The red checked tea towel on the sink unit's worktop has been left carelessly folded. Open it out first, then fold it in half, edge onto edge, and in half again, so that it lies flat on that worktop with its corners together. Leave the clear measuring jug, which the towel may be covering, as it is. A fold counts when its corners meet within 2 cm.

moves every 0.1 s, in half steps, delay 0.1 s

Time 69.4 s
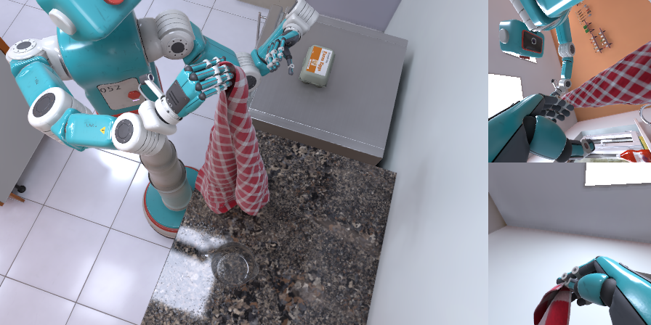C569 R497616329583506555515402488000t509538580i516533583m503527582r492528581l482530572e423656330 L527681373512518402583551520041t510494582i514444582m502444583r492443580l482442572e505715394

hold
hold
hold
hold
hold
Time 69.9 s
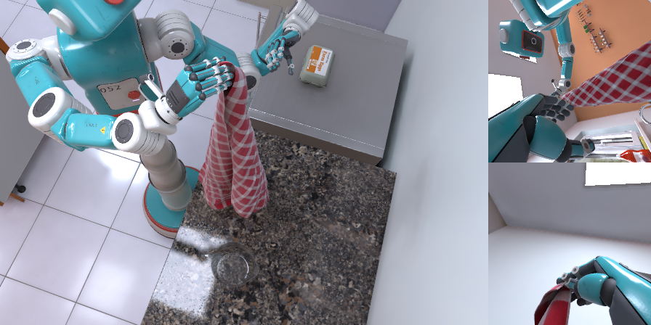C569 R497616329583506555515402488000t509538580i516533583m503527582r492528581l482530572e423656330 L527681373512518402583551520041t510494582i514444582m502444583r492443580l482442572e505715394

hold
hold
hold
hold
hold
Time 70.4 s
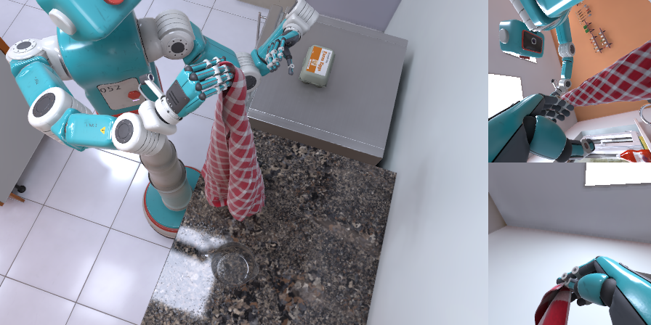C569 R497616329583506555515402488000t509538580i516533583m503527582r492528581l482530572e423656330 L527681373512518402583551520041t510494582i514444582m502444583r492443580l482442572e505715394

hold
hold
hold
hold
hold
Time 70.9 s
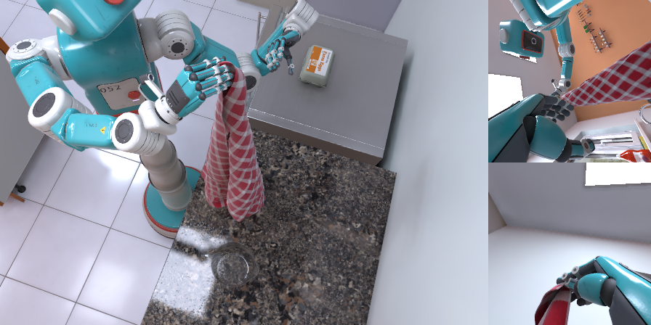C569 R497616329583506555515402488000t509538580i516533583m503527582r492528581l482530572e423656330 L527681373512518402583551520041t510494582i514444582m502444583r492443580l482442572e505715394

hold
hold
hold
hold
hold
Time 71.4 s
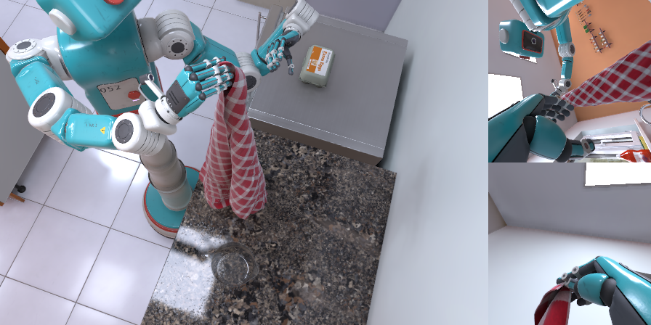C569 R497616329583506555515402488000t509538580i516533583m503527582r492528581l482530572e423656330 L527681373512518402583551520041t510494582i514444582m502444583r492443580l482442572e505715394

hold
hold
hold
hold
hold
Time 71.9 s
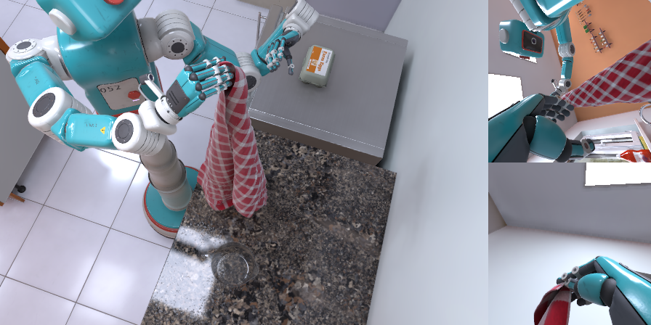C569 R497616329583506555515402488000t509538580i516533583m503527582r492528581l482530572e423656330 L527681373512518402583551520041t510494582i514444582m502444583r492443580l482442572e505715394

hold
hold
R489500509497496499500 L499512498496500498500e492508503
R485502514493492497500 L504528491491500494500e484516508
R480506522488486496500 L509550485486498490500e473524510
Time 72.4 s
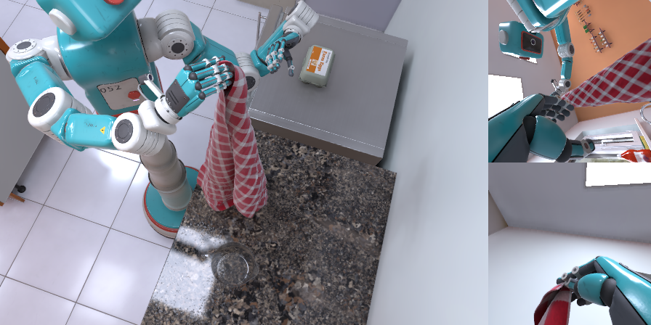C569 R496616330582507557514402491000t509538580i516533583m503527582r492528581l482530572e423656330 L528684372513515402584550519041t510494582i514444582m502444583r492443580l482442572e503717395

R476508526485482495500e500492504 L513568480483496485500e468526508
R472508531487478494500e500490504 L515582474481496481500e465526512
R469508533489474493500e502496503 L513588471481494481500e468522517
R467508535493470493500e505502504 L507592470483492485500e471518521
R467508535499468491500e507504503 L504592469487492487500e478512521
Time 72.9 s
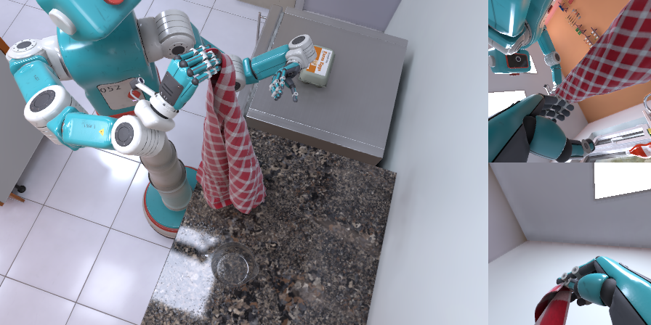C569 R490618337569509572510401503000t509537580i516533583m503528582r492528581l482530572e422655330 L532704364518497402590541515041t510494582i514444582m502444583r492443580l482442572e494723399

R471506532505468492500e507504503 L501586471491492489500e485506517
R473506529507470493500e509506504 L496578474494492490500e492502510
R477504524507476496500e509504504 L496560482496492493500e497500499
R482502516503484498500 L497540488497494495500
R487502510502490499500 L496518493
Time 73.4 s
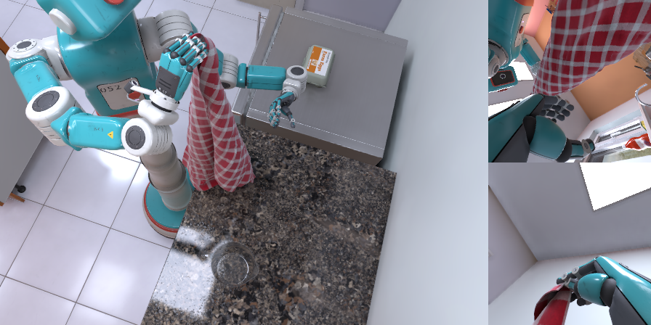C569 R485619343551503586504400501000t509537580i516533583m503528582r492528581l482530572e422656330 L532723358524490403592536519041t510494582i514444582m502444583r492443580l482442572e491725401

hold
R494500506
hold
hold
hold
